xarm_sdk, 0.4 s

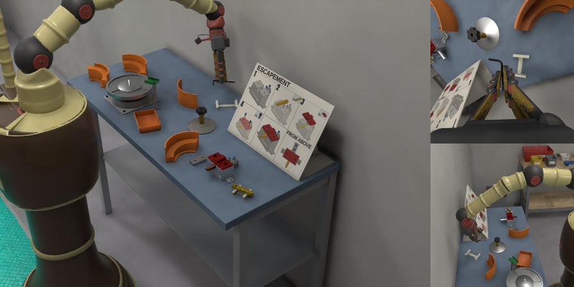R 778 13 151, -10 -35 -93, 40 84 -36, 4. Base. Camera -354 -1879 1380, 41 71 -58, 86 -51 -1
arm.set_servo_cartesian([778.1, 13.4, 151.1, -159.0, 3.2, 155.9])
arm.set_gripper_position(29)
base.move(0.0, 0.0, 0.0)

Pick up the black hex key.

arm.set_servo_cartesian([699.4, -81.1, 154.3, -173.7, -23.2, 156.4])
arm.set_gripper_position(0)
base.move(-0.1, 0.0, 0.0)
